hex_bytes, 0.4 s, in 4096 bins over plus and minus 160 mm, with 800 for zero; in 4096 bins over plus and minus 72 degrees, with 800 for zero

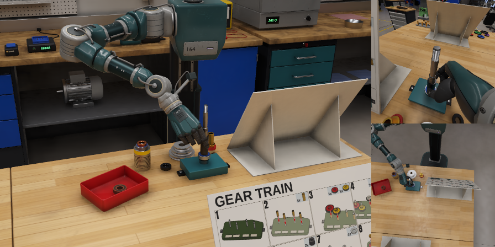R 65 623 1241, 48 86 16, 34 -1 -94, 10, tips 14 29 124, 15 64 125, 6 45 62, -10 43 56, -22 41 51. Base. Camera 1583, 1 41 91, 100 -1 0

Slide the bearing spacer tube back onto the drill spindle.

7E67FB83E800800800FFF7F277A8247EE87C830800800800800800800800800800800800800
